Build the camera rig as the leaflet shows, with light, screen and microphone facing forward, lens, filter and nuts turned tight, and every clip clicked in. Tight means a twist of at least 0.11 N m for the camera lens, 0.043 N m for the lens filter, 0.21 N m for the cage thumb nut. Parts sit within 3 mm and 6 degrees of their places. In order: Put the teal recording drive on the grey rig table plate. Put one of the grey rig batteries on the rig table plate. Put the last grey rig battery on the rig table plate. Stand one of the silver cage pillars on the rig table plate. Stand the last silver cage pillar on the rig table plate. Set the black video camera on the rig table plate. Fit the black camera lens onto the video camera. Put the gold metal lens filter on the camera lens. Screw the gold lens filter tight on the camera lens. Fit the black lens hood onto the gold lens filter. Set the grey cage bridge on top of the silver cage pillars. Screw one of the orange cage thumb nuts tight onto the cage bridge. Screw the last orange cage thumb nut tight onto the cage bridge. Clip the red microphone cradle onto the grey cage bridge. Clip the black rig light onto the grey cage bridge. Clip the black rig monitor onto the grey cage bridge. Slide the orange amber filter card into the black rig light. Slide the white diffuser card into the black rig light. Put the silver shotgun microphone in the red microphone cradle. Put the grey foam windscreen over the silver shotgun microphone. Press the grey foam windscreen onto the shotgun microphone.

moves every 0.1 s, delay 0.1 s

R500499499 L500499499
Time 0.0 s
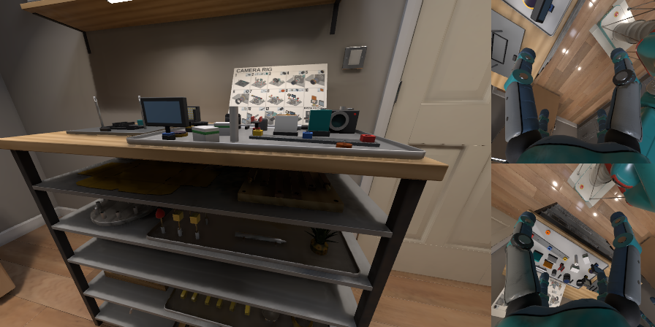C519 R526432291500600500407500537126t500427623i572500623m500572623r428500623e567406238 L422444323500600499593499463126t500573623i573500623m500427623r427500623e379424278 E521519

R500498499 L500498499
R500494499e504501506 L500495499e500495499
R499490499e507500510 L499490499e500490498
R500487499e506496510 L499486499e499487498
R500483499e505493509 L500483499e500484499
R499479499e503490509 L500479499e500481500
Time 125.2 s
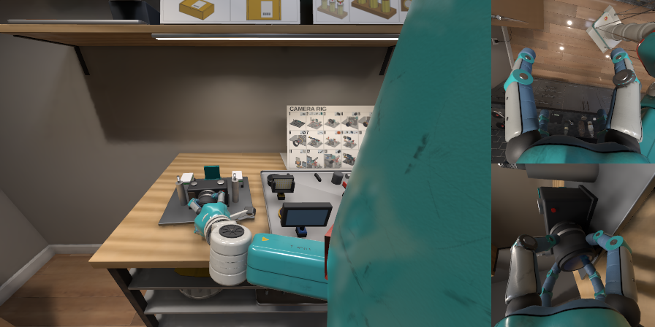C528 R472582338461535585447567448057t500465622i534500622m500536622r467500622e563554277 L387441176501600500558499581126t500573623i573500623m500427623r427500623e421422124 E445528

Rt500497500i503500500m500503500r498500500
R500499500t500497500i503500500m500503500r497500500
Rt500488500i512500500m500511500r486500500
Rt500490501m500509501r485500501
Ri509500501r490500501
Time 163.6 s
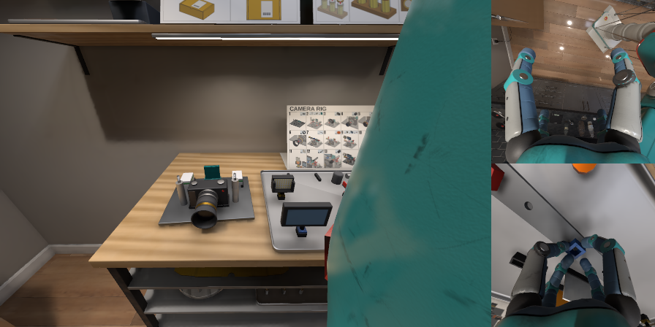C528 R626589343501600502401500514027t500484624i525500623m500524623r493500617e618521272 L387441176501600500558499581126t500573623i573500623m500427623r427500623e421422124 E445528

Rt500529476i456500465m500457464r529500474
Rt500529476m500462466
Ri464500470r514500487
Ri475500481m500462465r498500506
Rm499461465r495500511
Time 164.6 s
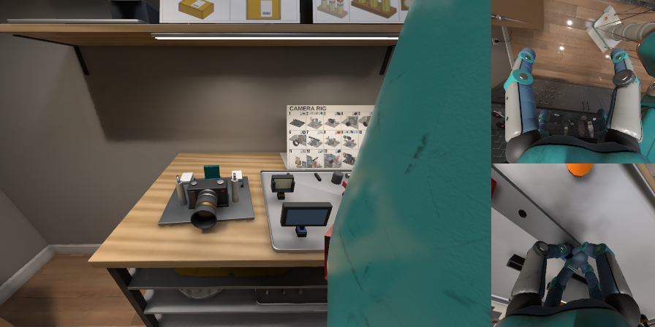C528 R625587342500600500401500513016t500486621i508500617m500515620r516500601e619518271 L387440176501600500558499581126t500573623i573500623m500427623r427500623e421422123 E445528

R481447501498491509500t499525481i480499486m497465470r496500506
R466446503498488511500t499527478i477499483m497462465r499500503
R455450504498487511500t499528476i475499481m497461462r501500501
R446455504498488511500t499529476i476499481m497461462
R442461504498490509500t499529476i476499482m497461462
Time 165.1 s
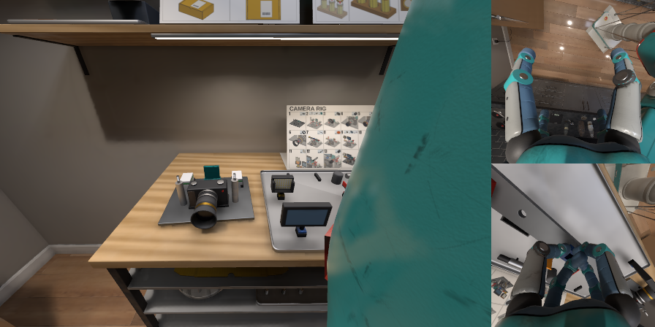C528 R609560344483599496402483495016t500486621i508500618m500515620r515500601e623511275 L387441176501600500558499581126t500573623i573500623m500427623r427500623e421422124 E445528

R438466505498491508500t499529476i477499482m497461461e496505526
R436471505499492507500t499529476i477499483m497461461e495504530
R435476505499494505500t499529476i477499483m497461461e498494534
R434479505499495504500t499529476i478499484m496461461e495494539
R434482505500496503500t499529476i478499485m496461461e494489544
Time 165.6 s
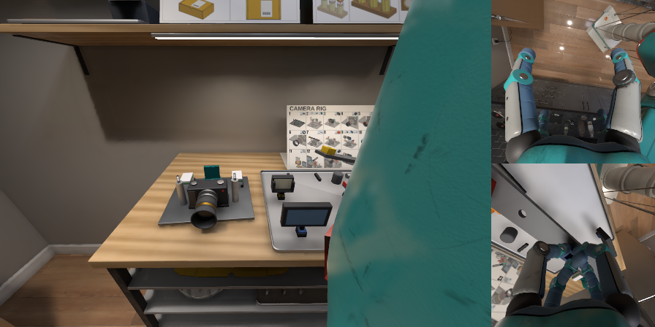C528 R574545346473596491406472481016t500486621i508500618m500515620r515500601e621511292 L387441176501600500558499581126t500573623i573500623m500427623r427500623e421422123 E445528

R432485505501497502500t499529475i479499485m496461460e489488549
R432488505t499529475i479499485m496461460
R431491505501499500500t499529475i479498485m496461460
R432494505t499529475i480498486m496461460
R432496506501501498500t499529476i480498487m496461460
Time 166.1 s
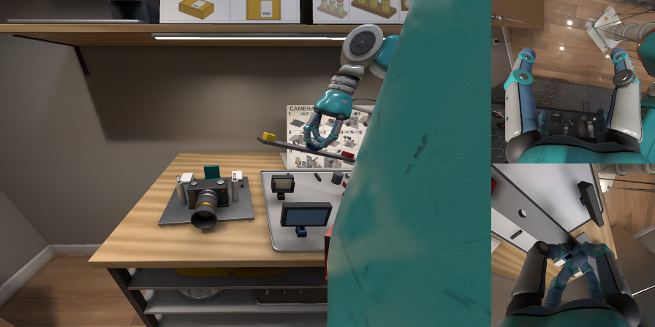C528 R537539349472596490407471476016t500486621i509500618m500515620r515500601e609506321 L387441176501600500558499581126t500573623i573500623m500427623r427500623e421422123 E445528

R433499506501502497500t498529475i481498487m496461460e450496552
R434501506502503496500t498529476i481498488m496461460e443501546
R435504505502503495500t498529475i481498488m496461459e435506539
R434508505503504494500t498529476i482498489m496461460e430511531
R434512505503505493500t498529475i482498489m496461459e425514522
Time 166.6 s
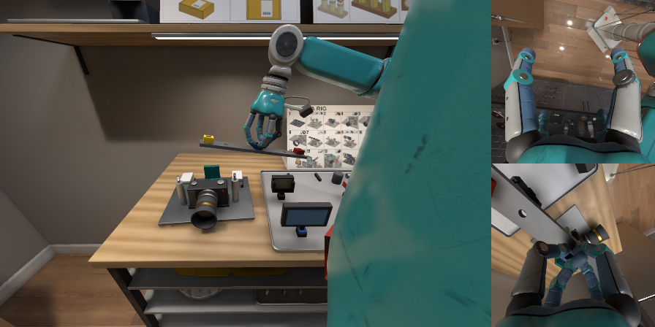C528 R501541352480598493404479479016t500486621i509500618m500515620r515500601e577508344 L387441176501600500558499581126t500573623i573500623m500427623r427500623e421422123 E445528

R436516504503506492500t498529475i483498489m495461459
R440522504503507490500t498529475i483498489m495461459
R453526502503507491500t498529475i483498490m495461459
R472528501502506493500t498529475i484498490m495461459
R488522500502504496500t498529475i484498491m495461459
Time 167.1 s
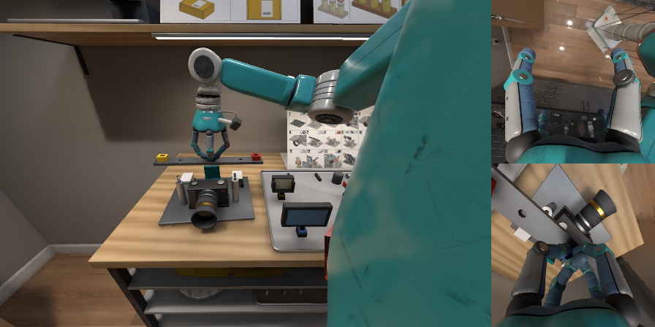C528 R472553354496600499401496490016t500486621i509500618m500515620r516500602e544514347 L387441176501600500558499581126t500573623i573500623m500427623r427500623e422422123 E445528

Rt498529475i485497491m495461459
R500500499t498529475i485497491m495461458
R501498499500500500500t498529475i485497491m495461458
Rt498529475i485497492m495461459
Rt498529475i486497492m495461459
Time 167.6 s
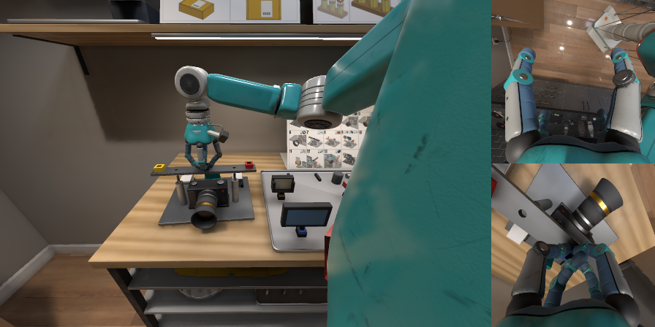C528 R470558355499600500400499493016t500486621i509500619m500515620r516500602e542515346 L387441176501600500558499581126t500573623i573500623m500427623r427500623e421422123 E445528

Rt498529475i486497492m495461459
Rt498529475i486497492m495461459
R501498499t498529475i486497492m495461459
R501498499t498529475i486497492m495461459
Rt498529475i486497492m495461459
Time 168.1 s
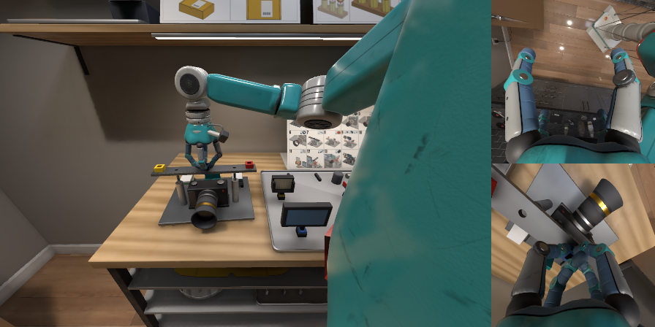C528 R470558355499600500400499493016t500486621i509500619m500515620r516500602e542515346 L387441176501600500558499581126t500573623i573500623m500427623r427500623e421422123 E445528

Rt498529475i486497492m495461459
Rt498529475i486497492m495461459
Rt498529475i486497492m495461459
R501500500501500500500t498529475i486496492m495461459
R501502500502500500500t498529475i486496493m495461459
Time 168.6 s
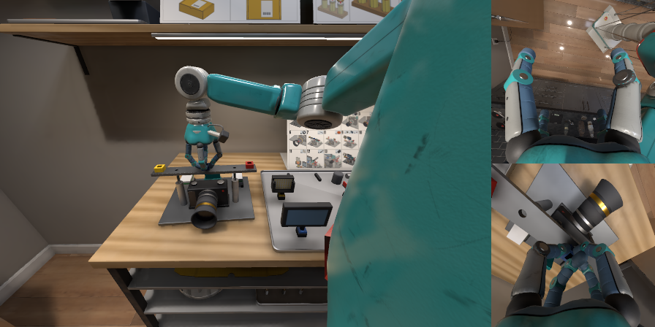C528 R470558355499600500400499493016t500486621i509500619m500515620r516500602e542515346 L387441176501600500558499581126t500573623i573500623m500427623r427500623e421422123 E445528

R501503499t498529475i486496493m495461459
R500503499t498529474i486496492m495461459
R500503500501500500500t498529474i486496491m495461459
R501503500t498529475i486496491m495461459
R501503499t498529476i486496492m495461459
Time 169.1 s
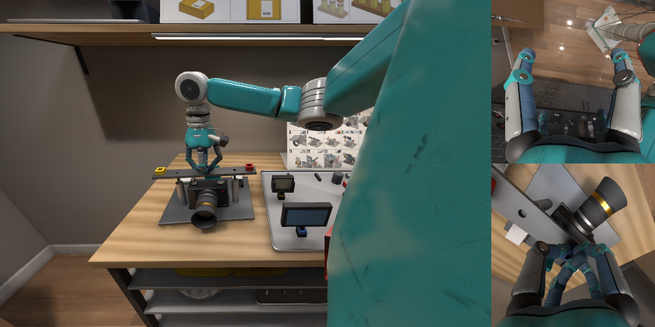C528 R470560355499600503400499493016t500486621i510500619m500515620r516500602e542516345 L387441176501600500558499581126t500573623i573500623m500427623r427500623e421422123 E445528

R501503499t498529476i486496492m495461459
Rt498529475i486496492m495461459
Rt498529475i486496492m495461459
Rt498529475i486496492m495461459
Rt498529476i486496492m495461459
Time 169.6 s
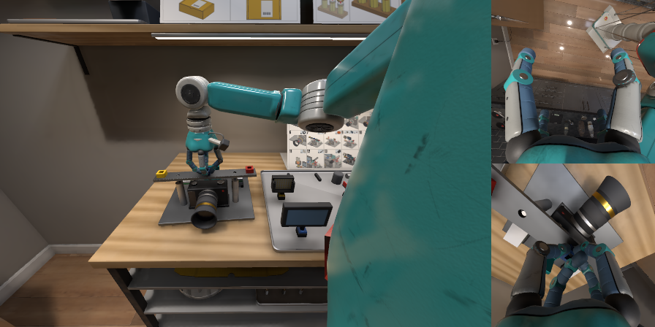C528 R470562355499600503400499493016t500486621i510500619m500515620r516500602e542516345 L387441176501600500558499581126t500573623i573500623m500427623r427500623e421422123 E445528

Rt498529476i486496492m495461459
R500502500500500501500t498529475i486496492m495461459
R500506500t498529475i486496492m495461459
R501508499501500501500t498529475i486495492m495461459
R501507499t498529475i487495492m495461459
R501504499t498529475i487495492m495461459
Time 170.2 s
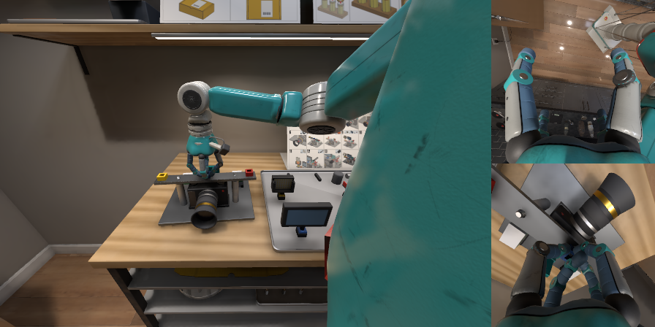C528 R470566355498600503400498493016t500486620i510500619m500515620r516500602e543518344 L387441176501600500558499581126t500573623i573500623m500427623r427500623e421422123 E445528

Rt498527478i487495492m495461459
Rt498527478i487495492m495461459
Rt498527478i487495493m495461459
R501498500t498528477i487495493m495461459
Rt498528477i487495493m495461459
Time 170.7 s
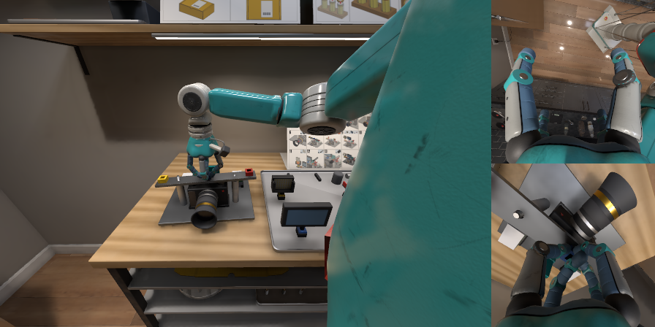C528 R470566355498600503400498493016t500486620i510500619m500515620r516500602e543518344 L387441176501600500558499581126t500573623i573500623m500427623r427500623e421422124 E445528

Rt498528476i487495492m495461459
Rt498528477i487495492m495461459
Rt498528477i487495493m495461459
Rt498528477i487495493m495461459
Rt498528477i487495493m495461459
Rt498528477i487495493m495461459
Rt498527478i487497493m496461460
Rt499514491i494497497m498477485
Rt500499500i499500500m500499500
Rt500499500i501500500m500501500r498500500
Rt500498500i502500500m500502500r497500501
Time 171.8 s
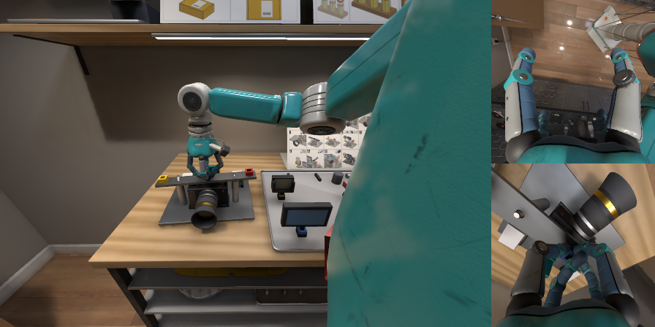C528 R470566355498600503400498493019t500484621i511500620m500517621r516500602e543518344 L387441176501600500558499581126t500573623i573500623m500427623r427500623e421422123 E445528

Rt500497500i503500500m500503500r495500502
Rt500492501i510500501m500507501r482500511
Rt500492501i511500502m500509501r472500516
Rt500495501i510500502m500506501r471500516
Rt500498501i506500502m500502501r477500511
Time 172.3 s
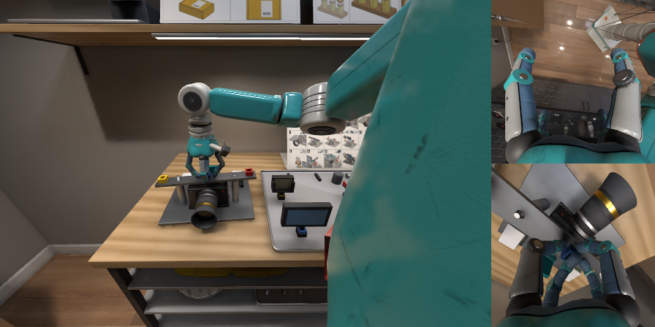C528 R470566355498600503400498493035t500476622i520500621m500525622r497500612e543518344 L387441176501600500558499581126t500573623i573500623m500427623r427500623e421422123 E445528

Rt500499501r481500508
R500494500i502500501r485500506
R501486500t500498501i503500501m500501501r483500506
R502475501500502501500
R504463501501506503500m500501500r497500500
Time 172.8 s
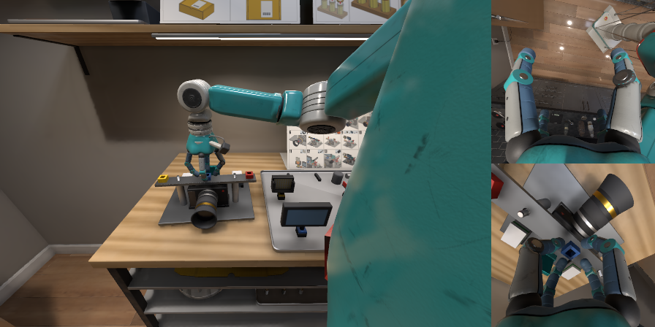C528 R470562355498600503400498493039t500474623i526500623m500526623r473500624e544516345 L387441176501600500558499581126t500573623i573500623m500427623r427500623e421422123 E445528

R514455502502512505500r502500499e518480512
R528453503503519508500e535473514
R540457504502524509500e551469511
R549464504500526510500e560471503
R554471503499526509500e565474495
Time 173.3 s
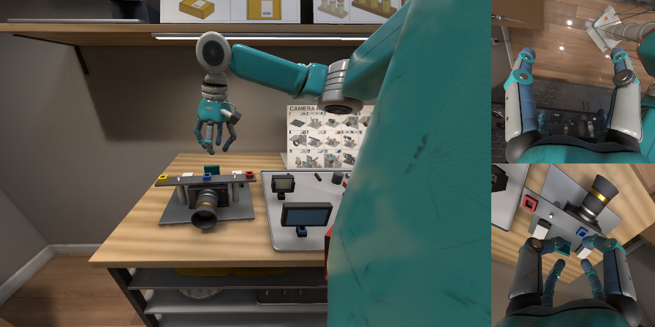C528 R483539357487599510404485524040t500473623i527500623m500527623r473500623e565502350 L387441176501600500558499581126t500573623i573500623m500427623r427500623e421422123 E445528

R557477501498525508500e566479486
R557483499496523507500e564483478
R555488498496521506500e557490472
R555492498496520505500e552503465
R557495496495521505500e549516457
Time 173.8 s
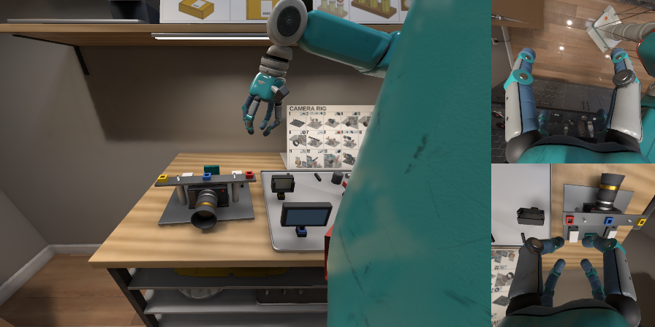C528 R513529357477597513427474563040t500473623i527500623m500527623r473500623e597496337 L387441176501600500558499581126t500573623i573500623m500427623r427500623e421422124 E445528

R561498495494522504500e544522451
R563501493493521503500
R563504492493521503500
R564508490493522502500
R564511489493522501500
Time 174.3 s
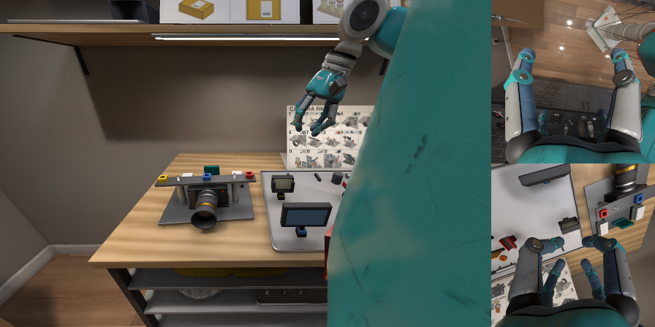C528 R546530353474596511460479589040t500473623i527500623m500527623r473500623e618506308 L387441176501600500558499581126t500573623i573500623m500427623r427500623e421422124 E445528

R564513488492521501500
R562515486492520500500
R561517485492520499500
R560519485493521499500
R560521484493521499500e499508458
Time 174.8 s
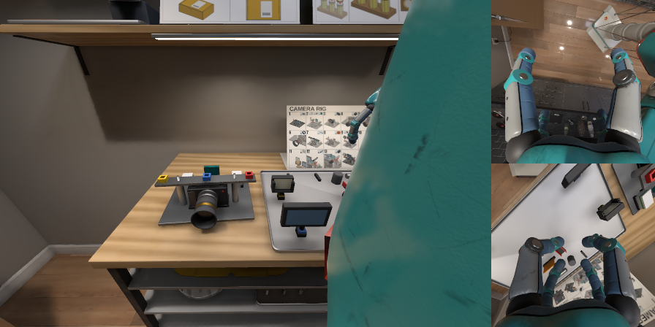C528 R580539346477597507497492600040t500473623i527500623m500527623r473500623e625508278 L387441176501600500558499581126t500573623i573500623m500427623r427500623e421422124 E445528

R559522483492520498500e496508465
R558524482492519497500e497503470
R557527482493519496500
R556529481493520496500
R554530480493519496500
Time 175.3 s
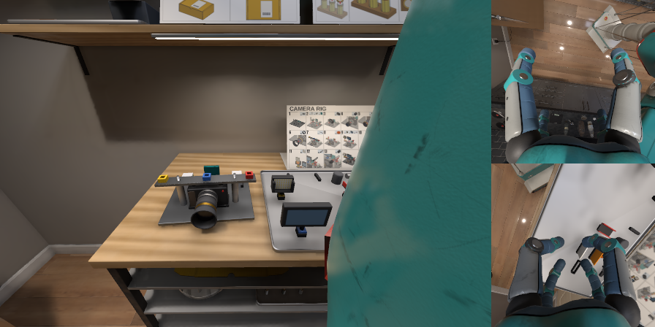C528 R612552335482598501534505594040t500473623i527500623m500527623r473500623e623510263 L387441176501600500558499581126t500573623i573500623m500427623r427500623e421422124 E445528

R552532480494518495500
R548535481494517495500
R543538482495515495500
R534537484496512496500
R520533489
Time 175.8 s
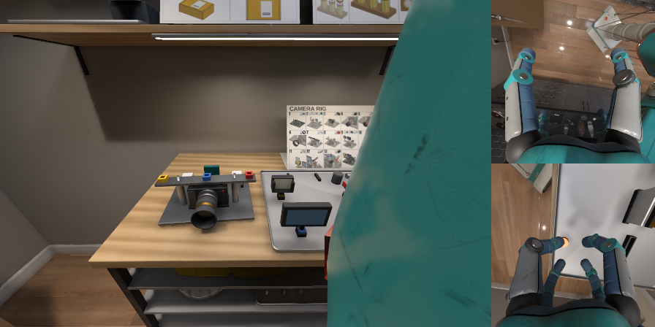C528 R638572324489599494562512577040t500473623i527500623m500527623r473500623e621513259 L387441176501600500558499581126t500573623i573500623m500427623r427500623e421422124 E445528

R509523494500502499500
R502511498
R500502499500500499500
hold
R500498500
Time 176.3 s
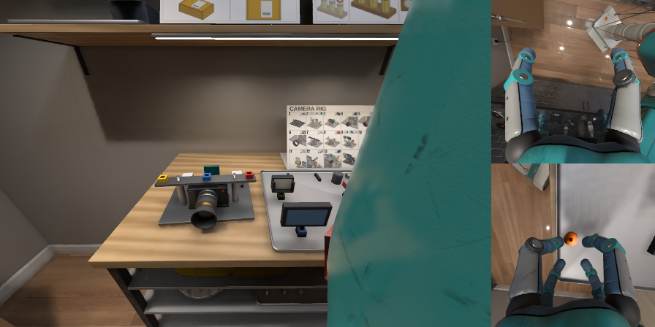C528 R642581322490599494565511575040t500473623i527500623m500527623r473500623e620515260 L387441176501600500558499581126t500573623i573500623m500427623r427500623e421422124 E445528

R499504500
R498515500
R498523500
R497524499
R498519498
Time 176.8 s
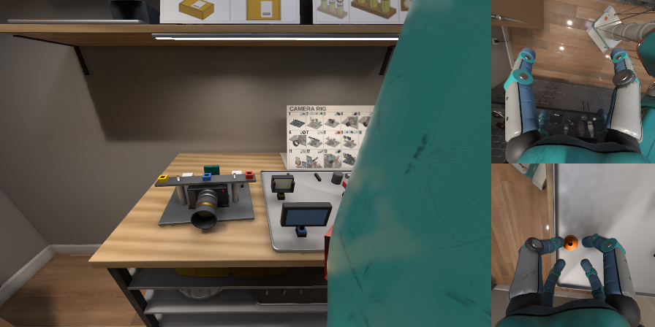C528 R641588322490599494565511575040t500473623i527500623m500527623r473500623e617519261 L387441176501600500558499581126t500573623i573500623m500427623r427500623e421422124 E445528

R499511499
R499505500
R500502500
R501501500500500499500t500501500i498500500m500499500
R502500500501500497500t500505498i493500497m500494498r506500498
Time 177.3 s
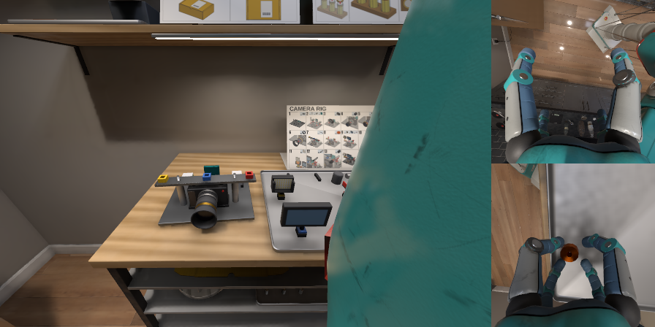C528 R640593321490599494565511575039t500473623i527500623m500526623r473500623e617520262 L387441176501600500558499581126t500573623i573500623m500427623r427500623e421422124 E445528

R503499500503500496500t500511496i485500494m500487495r514500495
R504499500503500496500t500515494i480500491m500481492r521500492
R504499501503500496500t500512495i483500493m500483493r517500493
R504499501503500496500t500509496r514500494
R503499500503500496500
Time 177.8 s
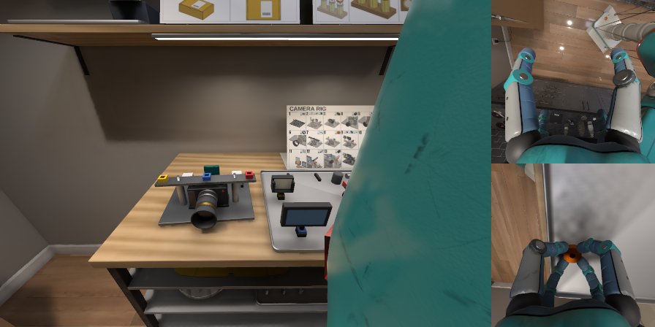C528 R642593322497600498566503575021t500482621i517500620m500517620r482500620e616520259 L387441176501600500558499581126t500573623i573500623m500427623r427500623e421422124 E445528

Rt500508497m500489495r513500494
Rt500507498i489500495m500490496r512500495
Rt500506498i490500496m500492497r510500496
Rt500508496i487500494m500488494r513500494
Rt500509495i486500493m500487493r514500493
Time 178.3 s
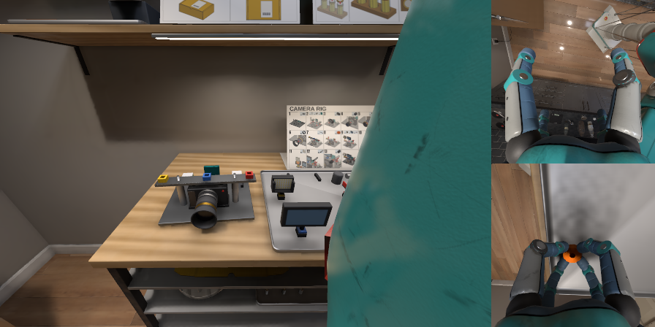C528 R643593322500600500566500576021t500482621i517500620m500517620r482500621e615520258 L387441176501600500558499581126t500573623i573500623m500427623r427500623e421422124 E445528

hold
hold
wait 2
R500500501
R499501501
hold
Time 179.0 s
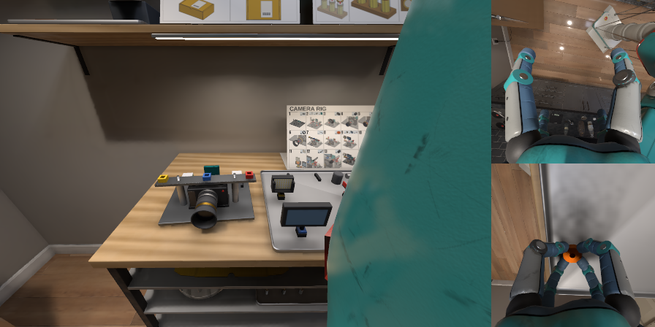C528 R643593322500600500566500576021t500482621i516500620m500517620r482500621e615520258 L387441176501600500558499581126t500573623i573500623m500427623r427500623e421422124 E445528

hold
R498490501500499500500
R494480502499496500500
R480479506497487501500
R463483511496477502500
R452486514496471503500
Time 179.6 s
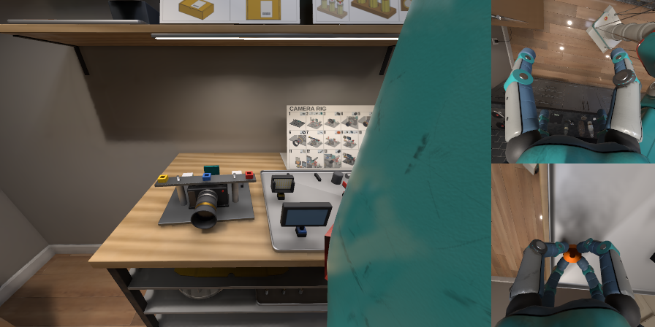C528 R637586324500600498555502584021t500482621i516500620m500517620r482500621e618517258 L387441176501600500558499581126t500573623i573500623m500427623r427500623e421422124 E445528

R446488515496469504500
R442489516497468504500
R441489516498469504500e501504522
R441489515498470504500e499506525
R441489515499470504500
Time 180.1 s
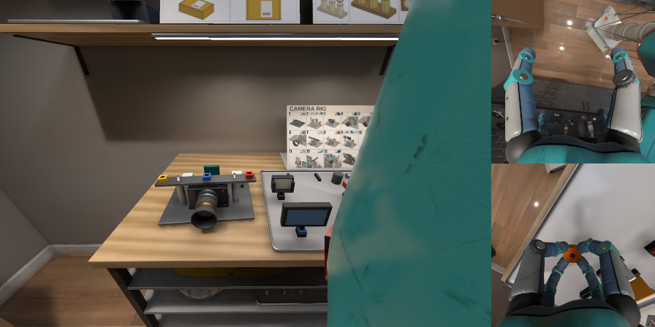C528 R606580332497600491499509600021t500482621i516500620m500517620r482500621e619518268 L387441176501600500558499581126t500573623i573500623m500427623r427500623e421422124 E445528

R441489515500469504500
R441488514500470504500
R441487514501470504500
R441487513501470504500
R441487513501470504500
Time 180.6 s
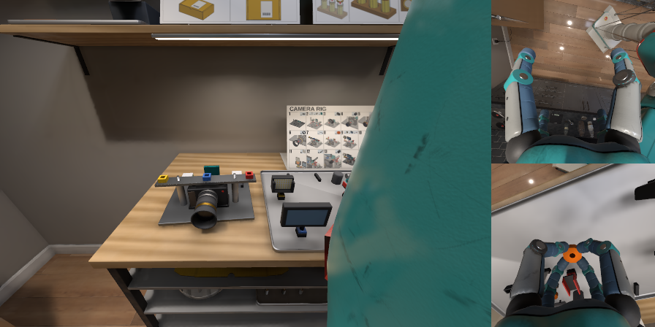C528 R574574341496599490445506583021t500482621i516500620m500517620r482500621e616520289 L387441176501600500558499581126t500573623i573500623m500427623r427500623e421422123 E445528

R442487513502470503500
R441486513502469503500e480495555
R442486513502470503500e476492556
R443486512502470503500e469497551
R443487512502469503500e462501545
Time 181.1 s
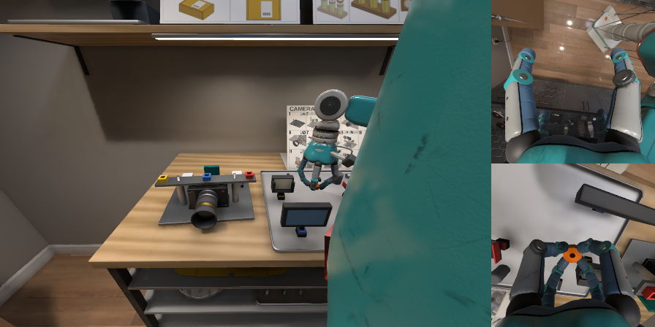C528 R542568348497600491408501540021t500482621i516500620m500517620r482500621e603519317 L387441176501600500558499581126t500573623i573500623m500427623r427500623e421422124 E445528

R443486511503469502500e460491547
R443486511504469502500e458486546
R445487511503468501500e454492538
R446488511503468501500
R447489510504469501500
